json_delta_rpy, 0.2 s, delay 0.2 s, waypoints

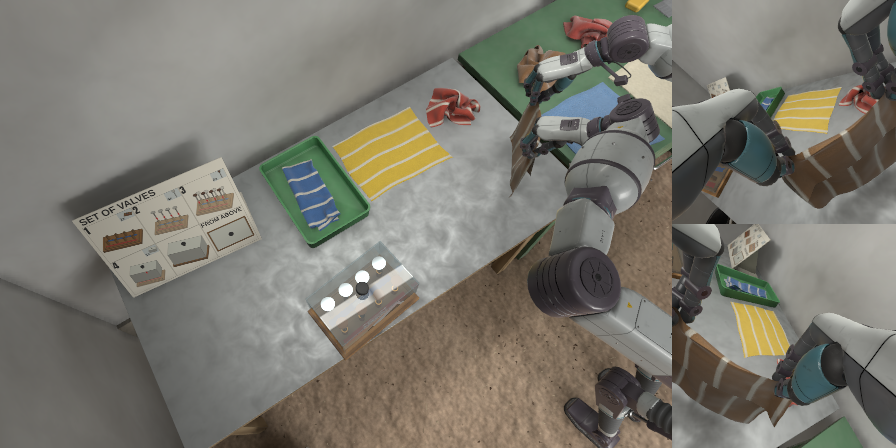R 928 -64 232, 10 11 -99, 69 71 15, 0, tips 21 48 154, 31 63 155, 6 61 155. L 808 70 233, 15 10 -98, -80 -58 -18, 0, tips 22 -46 153, 30 -64 155, 6 -60 152. Base. Camera 526 850 1268, 37 -20 -91, -58 -81 -6

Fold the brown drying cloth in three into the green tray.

{"right": {"position": {"x": 5.3, "y": -13.2, "z": 16.0}, "rotation": {"roll": -2.5, "pitch": 2.4, "yaw": -0.7}, "thumb": {"thumb_x": 3.9, "thumb_y": 32.9, "thumb_z": -13.9}, "index": {"index_x": -2.4, "index_y": -20.9, "index_z": -9.5}, "middle": {"middle_x": 1.1, "middle_y": -10.6, "middle_z": -5.8}}, "left": {"position": {"x": 5.5, "y": -12.1, "z": 16.1}, "rotation": {"roll": 0.7, "pitch": -1.4, "yaw": 0.0}, "thumb": {"thumb_x": 2.6, "thumb_y": -30.2, "thumb_z": -12.6}, "index": {"index_x": -2.0, "index_y": 22.1, "index_z": -10.1}, "middle": {"middle_x": 0.3, "middle_y": 4.9, "middle_z": -2.8}}, "base": {"forward": 0.1, "left": -0.2, "turn_left": 0.0}}
